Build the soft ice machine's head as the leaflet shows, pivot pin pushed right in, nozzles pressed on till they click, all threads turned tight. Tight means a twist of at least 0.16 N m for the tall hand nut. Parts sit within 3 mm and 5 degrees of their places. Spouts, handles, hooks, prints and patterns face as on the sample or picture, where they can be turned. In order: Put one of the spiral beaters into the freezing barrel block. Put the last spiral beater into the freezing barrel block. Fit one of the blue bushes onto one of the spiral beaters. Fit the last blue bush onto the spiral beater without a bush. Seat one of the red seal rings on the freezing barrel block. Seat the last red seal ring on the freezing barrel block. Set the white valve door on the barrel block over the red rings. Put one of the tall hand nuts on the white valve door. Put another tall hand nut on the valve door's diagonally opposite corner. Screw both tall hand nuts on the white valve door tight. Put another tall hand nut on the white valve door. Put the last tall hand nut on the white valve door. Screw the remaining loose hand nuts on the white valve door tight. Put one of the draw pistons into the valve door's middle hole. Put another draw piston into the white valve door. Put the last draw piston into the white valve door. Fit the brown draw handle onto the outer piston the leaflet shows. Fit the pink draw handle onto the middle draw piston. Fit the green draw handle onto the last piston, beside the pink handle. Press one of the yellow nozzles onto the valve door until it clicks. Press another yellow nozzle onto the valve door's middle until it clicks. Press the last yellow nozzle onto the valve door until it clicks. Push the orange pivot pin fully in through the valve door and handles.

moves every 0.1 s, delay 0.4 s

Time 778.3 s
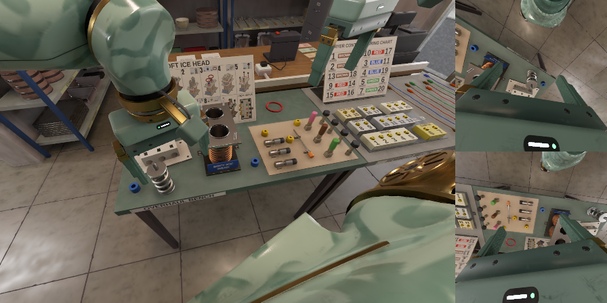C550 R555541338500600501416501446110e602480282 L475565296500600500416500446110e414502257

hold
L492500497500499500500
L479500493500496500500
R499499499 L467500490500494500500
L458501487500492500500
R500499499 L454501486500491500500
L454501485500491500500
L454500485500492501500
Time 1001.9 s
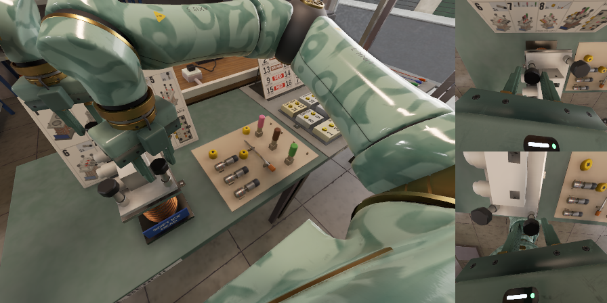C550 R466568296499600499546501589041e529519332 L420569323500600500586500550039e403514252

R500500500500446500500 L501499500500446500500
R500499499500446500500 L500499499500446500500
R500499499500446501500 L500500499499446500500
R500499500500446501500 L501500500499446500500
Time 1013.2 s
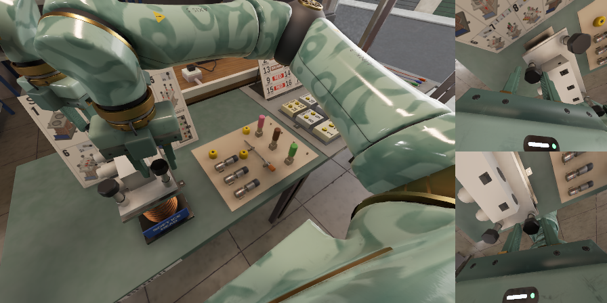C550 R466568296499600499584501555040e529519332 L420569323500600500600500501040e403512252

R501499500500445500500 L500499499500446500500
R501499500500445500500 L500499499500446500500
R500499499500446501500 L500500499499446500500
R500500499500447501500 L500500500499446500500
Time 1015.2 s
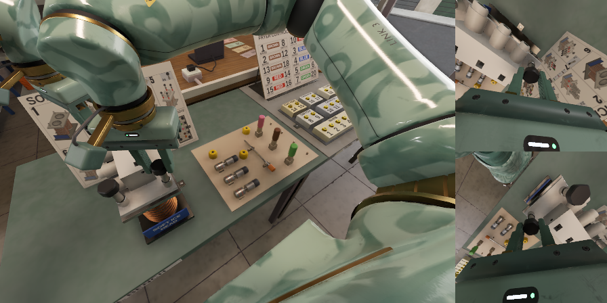C550 R466568296499600500401499516030e530510330 L420569323500600500426501567029e402516253

R500499499500555500500 L498500500501555500500
R500498499499555500500 L498499500502556500500
R500498499499555500500 L498499500502556500500
R500498499499555500500 L498499500502556500500
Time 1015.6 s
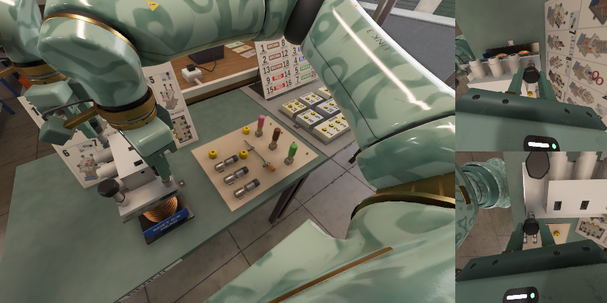C550 R466568296499600500446500584030e530513331 L420569323500600499500501600029e403514253

R500498499499554500500 L498499499501556500500
R500498499499554500500 L498499499501555499500
R500498499499554500500e498512502 L498499499501555499500
R500498499499554500500 L498499499501556499500
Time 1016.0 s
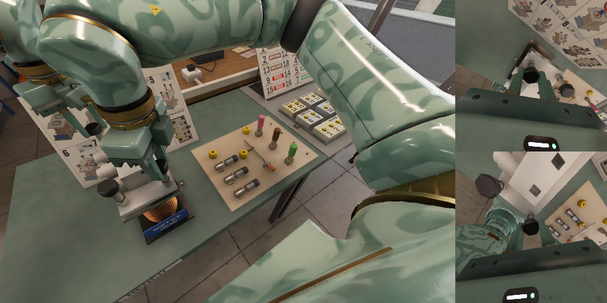C550 R466568296499600500527500596030e529516332 L420569323500600499574501567029e404512253

R500498499499554500500 L498499499501555499500
R500497499499554500500 L498499499501555499500
R500497499499554500500 L498499499501555499500
R500497499499554500500e497516501 L498499499501555500500
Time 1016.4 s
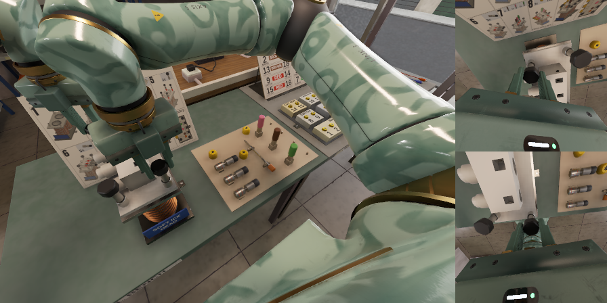C550 R466568296500600500585500553030e528520332 L420569323499600499600501500029e404511253

R500497499499554501500 L498499499501555500500
R500497499499550501500 L497499499501552500500
R500497499499531500500 L497499500500532500500
L497499500500511500500
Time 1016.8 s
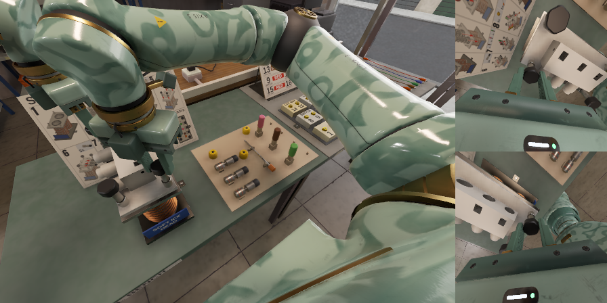C550 R466568296500600500593500463030e527527333 L421569323500600500559500419029e404510252

hold
R500497499500500500500
hold
hold
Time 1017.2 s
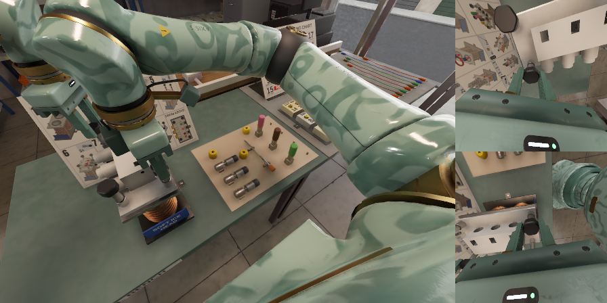C550 R466568296500600500557500418030e526530333 L420569323500600499506499400029e405510252

L500499499500500500500
hold
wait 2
L500499499500500500500
hold
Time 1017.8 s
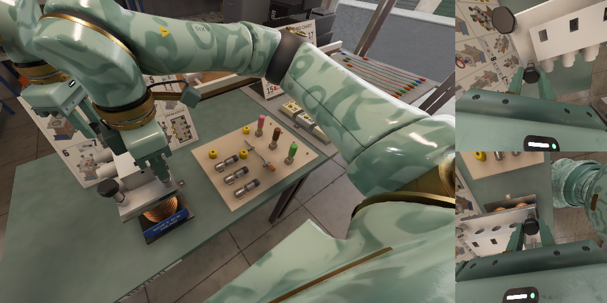C550 R466568296500600500556500417030e526530333 L421569323500600499504499400029e405510252

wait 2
R500497499500500501511 L500499499500500500511
R500497499500497501500 L499499499500498500500
R501498499500491500500 L498499500500492500500
R501500499500473499500 L499499500500474500500
R501500500500455500500 L500500500500456500500
R500500500500447500500 L500499499500447500500
R501499499500446500500 L500499499500445500500
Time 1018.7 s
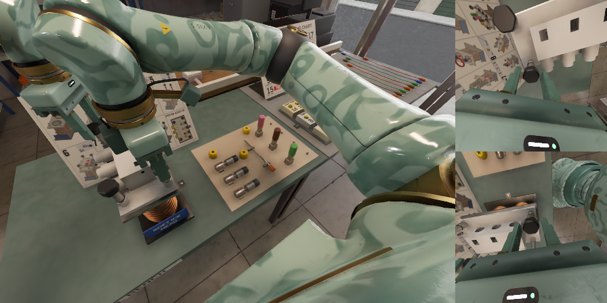C550 R466567296499600500560500420041e526530333 L420569323500600500507500400040e405510252

R501499499500446500500 L500500499500446500500
R500500499500446500500 L501500500499446500500
R500500500500446501500 L501499500499445500500
R501499500500446501500 L500499499500446500500
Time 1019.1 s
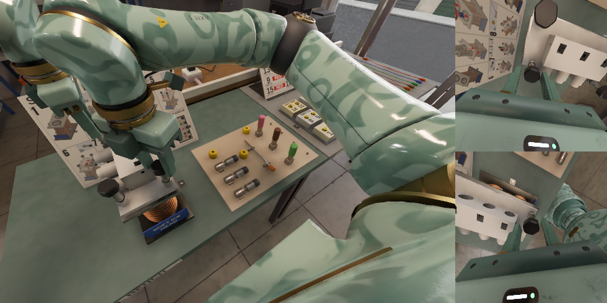C550 R466567296500600499599500485041e528524333 L420569323500600500575500434040e404510252

R501499499500445500500 L500499499500446500500
R500499499500446500500 L500499499500446500500
R500499500500446501500 L500499500500446500500
R501499500500446501500e501496499 L500499500499446500500
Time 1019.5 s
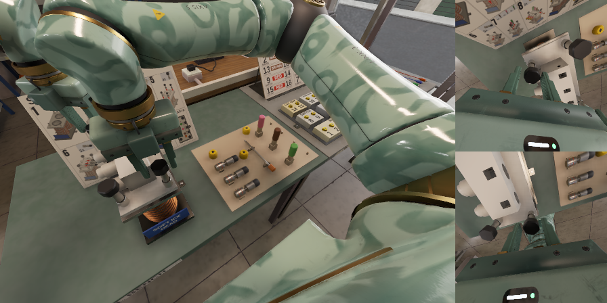C550 R467567296499600499578501563041e529518332 L420569323500600500599500511040e404511252

R501500499500446500500 L501500499499445500500
R500500499500446500500 L501500499499445500500
R500499500500446501500 L500499499500446500500
R501499500500446501500 L500499500500446500500
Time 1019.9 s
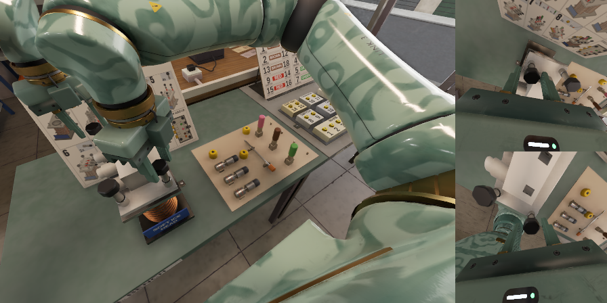C550 R467567296499600499505501600041e530515331 L420569323500600500559500581040e403512252

R500499499500446500500 L500499500499447500500
R500500499500446500500 L501499499499446500500
R500500500500446501500 L500500499500445500500
R501499500500446501500 L500500499500446500500e498507502
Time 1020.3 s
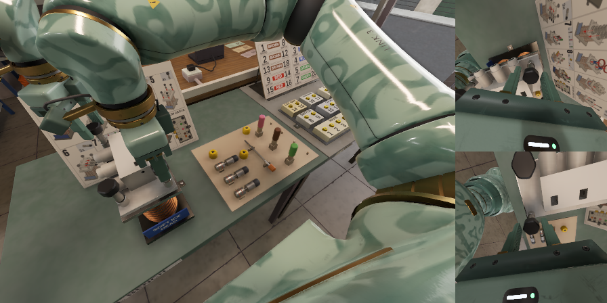C550 R467567296499600499437500578041e530512331 L420569323500600500489500599040e403513252

R501499499500446500500 L501499499499446500500
R500499499500451500479 L500499500500451500480
R500500500500472500500 L500500500500472500500
R500500500500498500500 L500500499500498500500
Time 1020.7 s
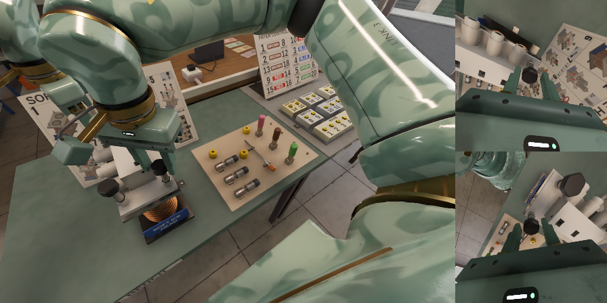C550 R466567296499600499400499505041e531509330 L420569323500600500419500558040e402514252

R501500500500525500500 L498499500500525500500
R501500500500545500500 L498499500500545500500
R501500500500554500500 L498499500501553500500
R501500500500555499500 L498499500501555500500
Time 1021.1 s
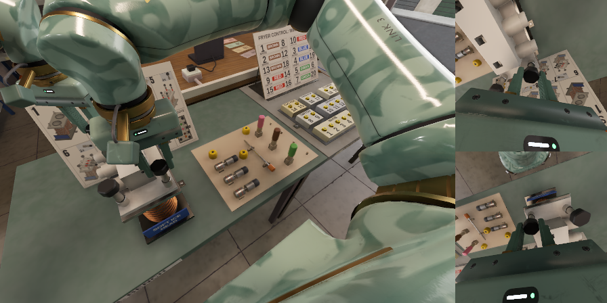C550 R466567296499600499412499452029e531507329 L420569323500600500400500507030e402517253

R501500500500555499500 L498499500501556500500
R501499500500556499500 L498499500501556500500
R501499500500556499500e499511503 L498499500501555500500
R501499500500555499500 L498499500501555500500
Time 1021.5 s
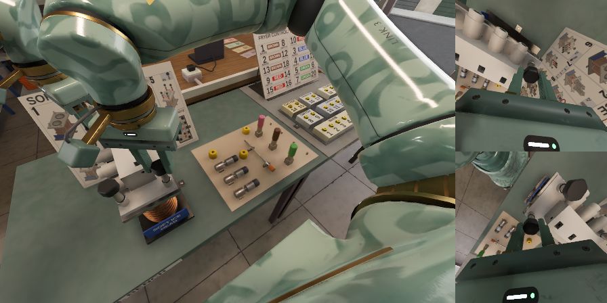C550 R466567296499600499401499517029e531508330 L420569323500600499426501567030e402516253

R501499499499555499500 L498499500501555500500
R501499499499555499500 L498499500502555500500
R501499499499555499500 L498499500502555500500
R501499499499555499500 L498499500501556500500
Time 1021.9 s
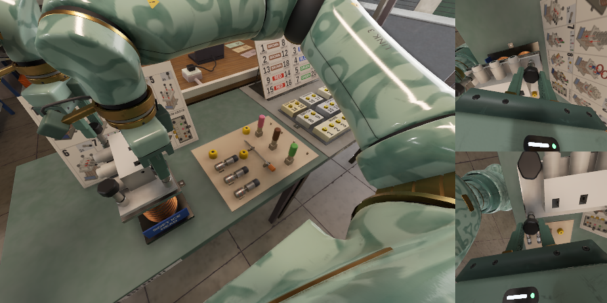C550 R466567296499600500455500589029e530512331 L421568323500600499511501599030e404513253

R501499499499555500500 L498499500501556500500
R501499499499555500500 L498499500502556499500
R501499498498555500500 L498499500501555499500
R501499498498555500500 L498499499501555499500
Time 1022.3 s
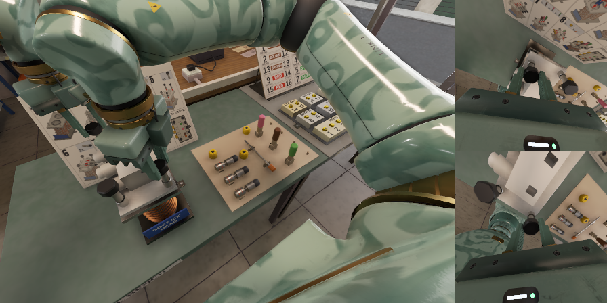C550 R466567296499600500527500596029e529515331 L420569323500600499574501567030e404512253

R501499498499554500500 L498499499501555499500
R501499498499554500500 L498499500501555499500
R500498498499555500500e498517502 L498499500501556499500
R500498498499554501500 L498499500501556499500
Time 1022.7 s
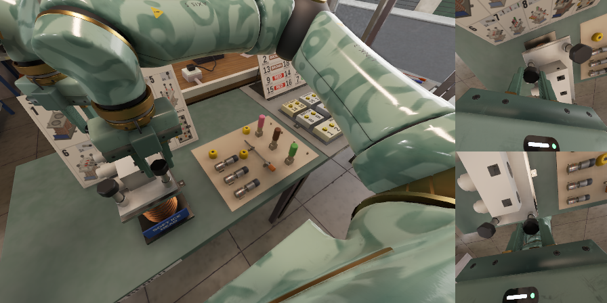C550 R466567296500600500590500544029e529518332 L420569323499600499599500490030e404511253

R500498498499554501500 L498499499501555499500
R500498498499551501500 L498499500501551500500
R500498498499531501500 L498499500501532500500
R500498498499511501500 L498499500501512500500
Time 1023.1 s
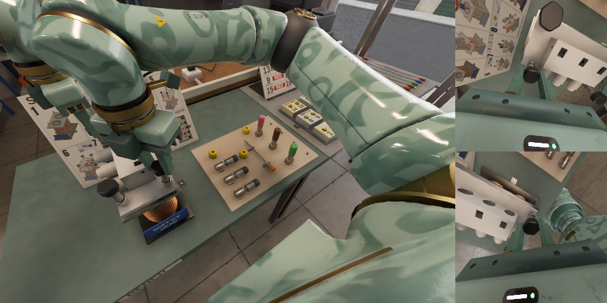C550 R466568296500600500589500454029e527526333 L420569323500600500550500414030e405510252

hold
hold
L500499499500500500500
hold
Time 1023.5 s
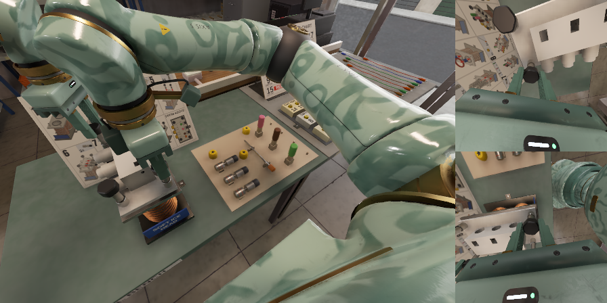C550 R467568296500600500556500417029e526530333 L420569323500600500504500400030e405509252

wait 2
R499498499500496500511 L499499499500498500511
R499498499500490500500 L498499500500492500500
R500498499500473501500 L498499500500474500500
R500500499500455501500 L500499499500455500500
R501500499500448500500 L501499499500448500500
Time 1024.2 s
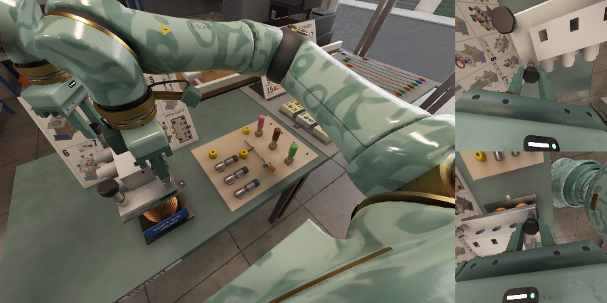C550 R467568296500600500556500417029e526529333 L421569323500600499504500400030e405509252

R501499499500446500500 L500499500500446500500
R500499500500445500500 L500500500500445500500
R500500500500446500500 L500500499500446500500
R500499500500447501500 L500499499500447500500
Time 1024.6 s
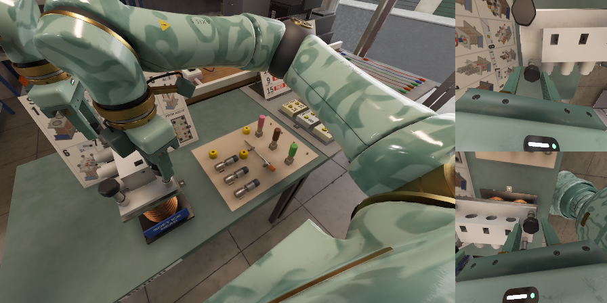C550 R466567296499600499589500455040e527525333 L420569323500600500551500414041e404510252

R501499500500446501500 L501499499499446500500
R501500499500445500500 L501499500499445500500
R500499499500446500500 L500499500500446500500
R500499499500446501500 L500499499500446500500
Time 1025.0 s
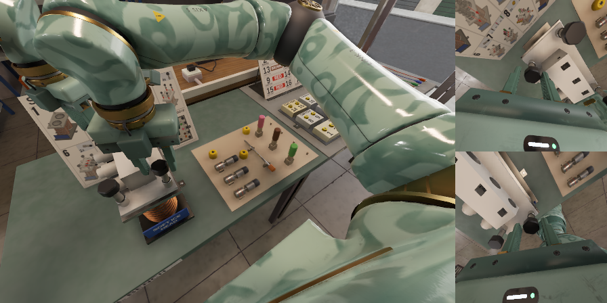C550 R466567296500600499596500526040e528521332 L420569323500600500595500470041e404510252

R500499499500446501500 L500500499500446500500
R501500500500446500500 L500500500500445500500
R501500500500446500500 L500499500499445500500
R500499500500446501500 L500499499499446500500
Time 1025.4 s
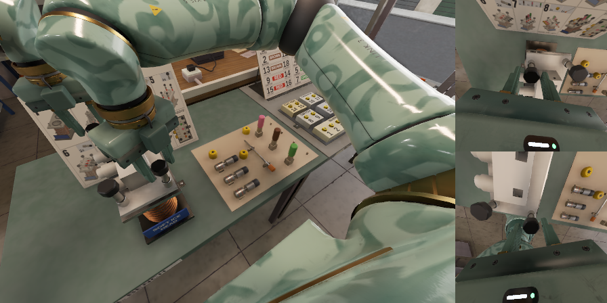C550 R466567296500600499545501589040e529516331 L420569323500600500586500551041e404511252

R500499499500446501500 L501500499500446500500
R500500499500446500500 L501500499500446500500
R501499499500446500500 L500499499499446500500
R501499500500445501500 L500499500499446500500
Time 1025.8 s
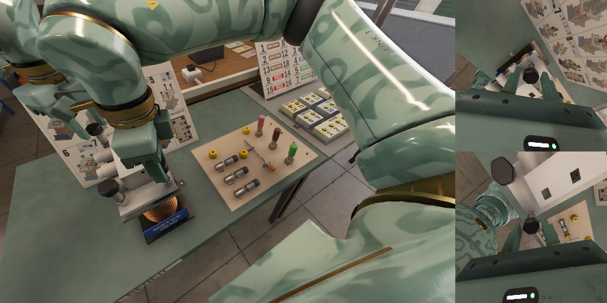C550 R466567296500600499455501589040e530511330 L420569323500600500510500600041e403513252

R501499500500446501500 L501499500500446500500
R500500500500446500500 L501499499500446500500e497509501
R500500499500450500480 L500500499500450500479
R500499499500472500500 L500500500500471500500
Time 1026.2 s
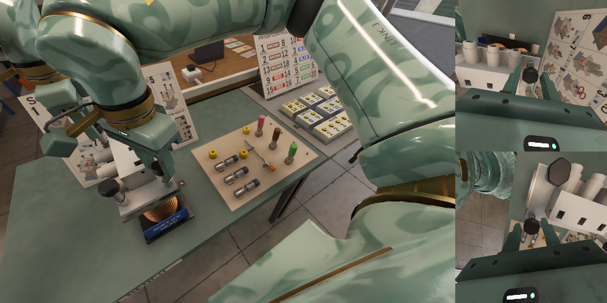C550 R466567296500600499407500536040e531508330 L420569323500600500440500580041e403514253

R500499500501498500500 L500500499500498500500
R500499500500525500500e500505502 L498499500500526500500
R500499500500546500500 L498499500500546501500
R501499500500553499500 L498499500501553500500
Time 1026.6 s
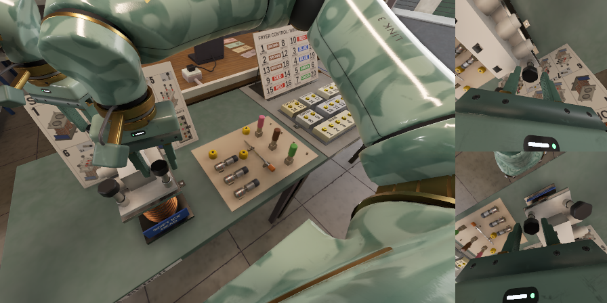C550 R466568296500600499410499457040e531506329 L420569323500600500401500513038e402517253

R501499500500555499500 L498499500501555500500
R501499500500555499500 L498499500501555500500
R501499500500555499500 L498499500501556500500
R501499500500555499500 L498499500501556500500
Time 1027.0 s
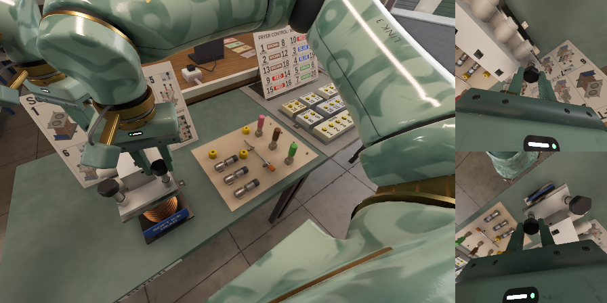C550 R466567296499600499401499486029e531507329 L420569323500600499409500541029e402516253

R501499500500554499500e498509502 L498499500501555500500
R501499500499555499500 L498499500502556500500
R501499499499555499500 L498499500502555500500
R501499499499554499500 L498499500501555501500
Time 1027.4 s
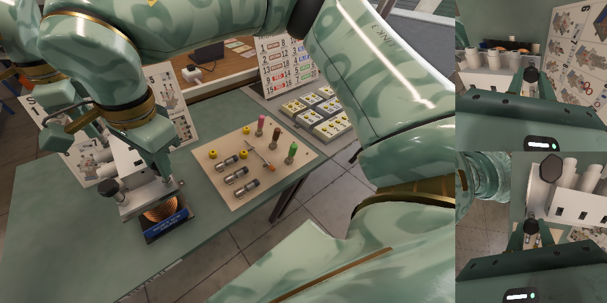C550 R466567296499600499423499564029e530510330 L420569323500600499469501595029e403514253

R502499499499554499500 L498499500502556501500
R501499499499554499500 L498499500502555500500
R501499499499555499500 L498499499501556500500
R501499498499554500500 L498499499501555500500
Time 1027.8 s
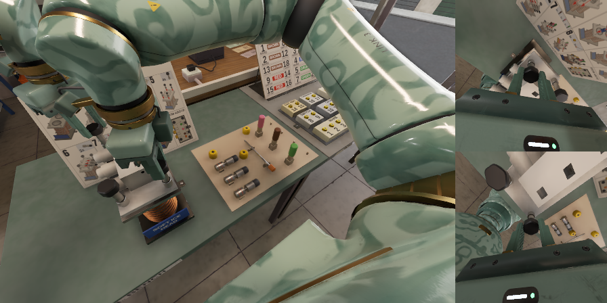C550 R466567296499600500496500600029e530514331 L420569323501600499550500587029e404513253

R501498498499554500500 L498499499501555500500
R501498498498554500500e500515503 L498499499501556500500
R501498498499554500500 L498499499501555499500
R500498498499554500500 L498499499501555499500
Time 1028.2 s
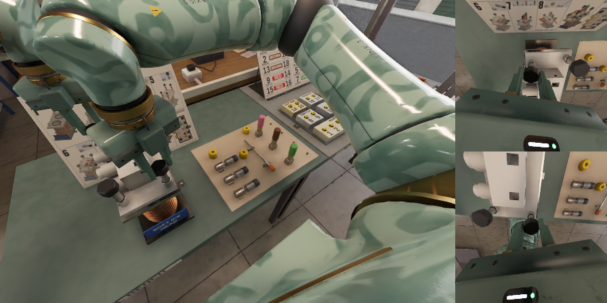C550 R466567296499600500572500569029e529517332 L420569323500600499598500521029e404511253

R500498498499554500500 L498499499501556499500
R500498498499554501500 L498499499501556500500
R500498498499550501500 L498499500501551500500
R500498498499531500500 L498499500500532500500
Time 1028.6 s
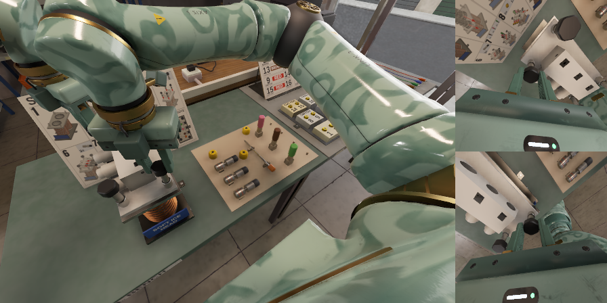C550 R466568296500600500600500493029e528523332 L420569323500600499581500442029e404510252

R499498498499510500500 L497499500500512500500
hold
hold
L499500499500500500500
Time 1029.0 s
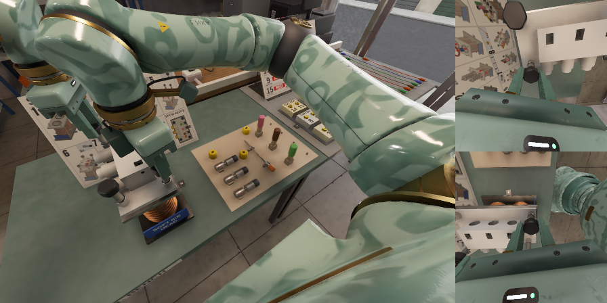C550 R467568296500600500563500423029e527528333 L420569323500600500513500401029e404510252

hold
hold
hold
L500499499500500500500
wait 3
R499498498499499501511 L499499499500500500511
R499498498499496501500 L499499499500498500500
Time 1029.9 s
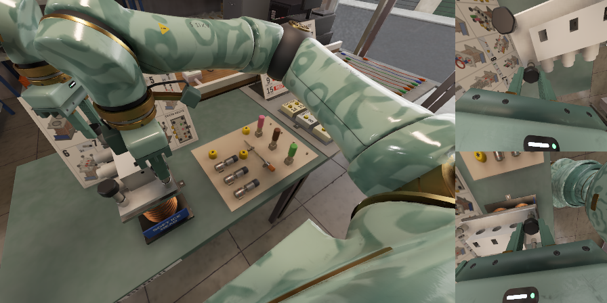C550 R467568296500600500556500417029e526528333 L420569323500600500504500400029e404510252

R500498499500490500500 L498499500500492500500
R501499500500473500500 L499499500500474500500
R500500499500455500500 L500499500500455500500
R500500499500447500500 L500499499500447500500
R500500499500446500500 L500499499500446500500
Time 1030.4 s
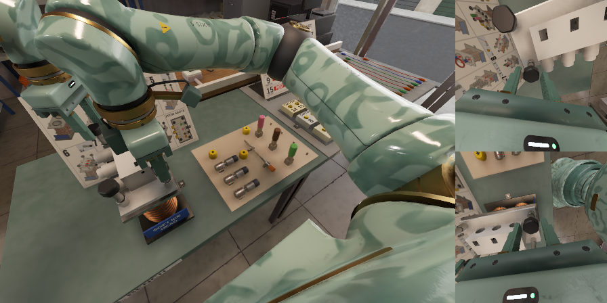C550 R466567296499600499558500418040e527528333 L420569323500600500505500400040e405509252

R501499500500446501500 L501500499499446500500
R501499500500446501500 L501500500499446500500
R501500500500446500500 L500499500500446500500
R500499499500446500500 L500499499500446500500
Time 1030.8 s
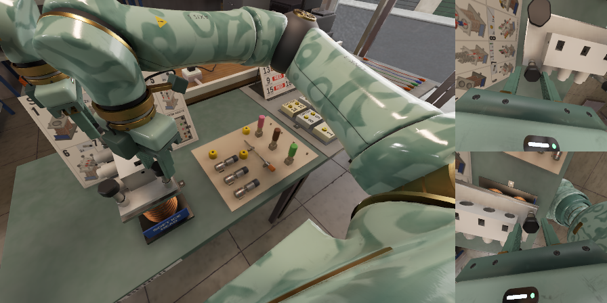C550 R466568296500600499594500465040e528524333 L420569323500600500560500420040e404510252

R500499499500446501500 L500499499500446500500
R501500500500446501500 L500499500500446500500
R501499500501446500500 L501500500499446500500
R500499499501446500500 L500500499499445500500
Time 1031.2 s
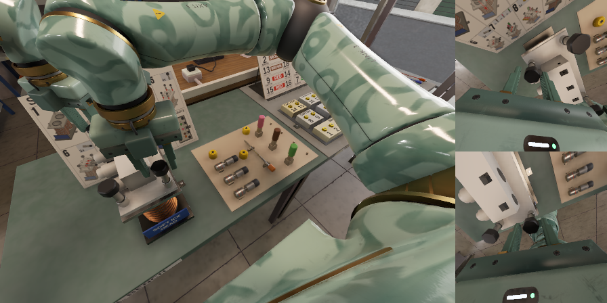C550 R466568296500600499589501546040e529518332 L420569323500600500600500491040e404511252

R499499499500446501500 L500499499500445500500
R501500499500446500500 L500499499500446500500
R501500500500445500500 L501500500499446500500
R500500500500446500500 L501500499499447500500
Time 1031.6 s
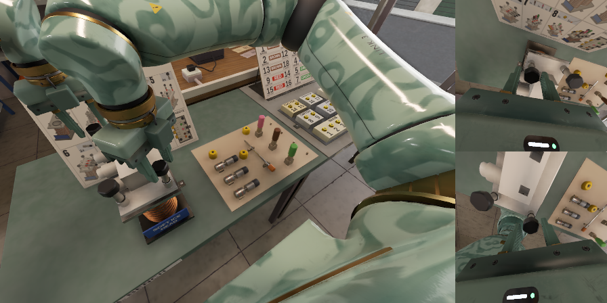C550 R467567296500600499526501597040e530514331 L420569323500600500574500567040e404512252

R500499500500447500500 L500499499500446500500
R500499499500446500500 L500499500500446500500
R500499499500446501500 L500499500499446500500
R501500500500446501500 L501499499499446500500e498507500
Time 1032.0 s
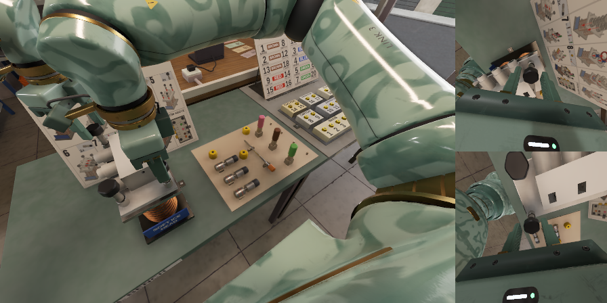C550 R466568296500600500437500577040e530509330 L420569323500600500489500599040e403513253

R501500500500446500500 L501500499500446500500
R500499499500450500480 L500500499500450500480
R500499499500472500500 L500499499500472500500
R501500500500498500500 L498499501500498500500
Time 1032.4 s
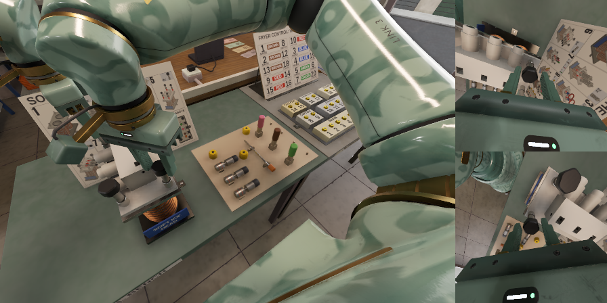C550 R466567296499600500401499516040e531507329 L420569323500600500425500566040e403514253

R501500500500525499500 L498499501500525500500
R501500500500546499500 L498499501501545500500
R501500500500553499500e499508503 L498499501501553500500
R501500500500555499500 L498499500501555500500
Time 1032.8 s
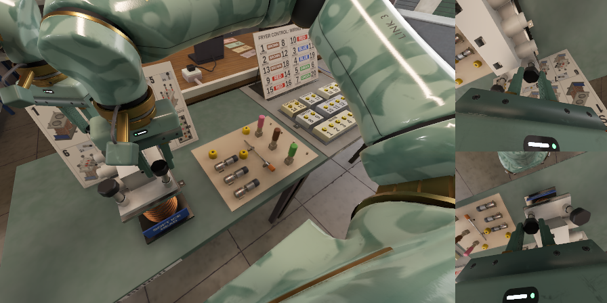C550 R466567296499600499412499452030e531505329 L420569323500600500400500507029e402516253

R501500500500555499500 L498499500501556500500
R501499500499555499500 L498499500501556500500
R501499500499555499500 L499499500501555501500
R501499500499555499500 L499499500501555501500
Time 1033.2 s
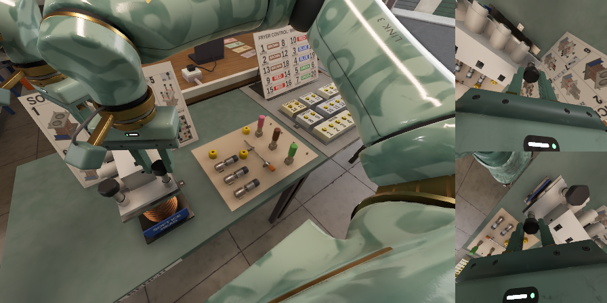C550 R466567296499600500400499506029e531508329 L420569323500600499419501559029e403515253

R501499499499555499500 L499499500501556500500
R501499499499556499500 L499499500502556500500
R501499499499555499500 L499499500502555500500
R501499499499554500500 L499499499501555500500
